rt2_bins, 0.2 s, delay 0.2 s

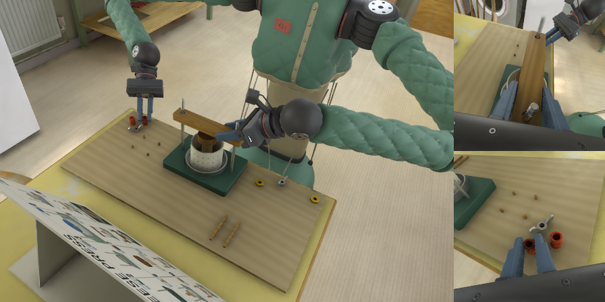R 671 -260 38, 65 45 -61, 57 -82 0, 17. L 716 51 169, 2 -82 -57, -100 -2 0, 36. Base. Camera 1281 327 704, -65 -31 -69, -50 86 9

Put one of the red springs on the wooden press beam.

0 127 128 128 127 127 128 230 128 128 126 128 128 128 190 128 128 128
